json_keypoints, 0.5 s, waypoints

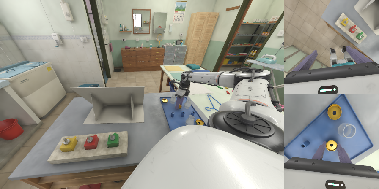R 253 -702 29, 0 0 -100, -10 -99 0, 48. L 426 112 391, 0 0 -100, 0 -100 0, 128. Base. Head -52 34. Camera 125 -70 536, 51 -65 -57, -78 -62 0
{"right": {"points": [252.9, -702.0, 149.4, 256.6, -668.4, 29.3, 249.6, -735.8, 29.4]}, "left": {"points": [425.8, 111.7, 511.4, 425.9, 37.6, 391.4, 425.8, 185.6, 391.4]}, "base": [0.0, 0.0, 0.000], "head": [-0.901, 0.601]}

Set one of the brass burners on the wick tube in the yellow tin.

{"right": {"points": [262.6, -638.2, 203.4, 263.4, -608.7, 83.4, 261.7, -667.5, 83.4]}, "left": {"points": [425.6, 112.0, 511.4, 425.8, 37.9, 391.5, 425.6, 185.9, 391.4]}, "head": [-0.899, 0.601]}
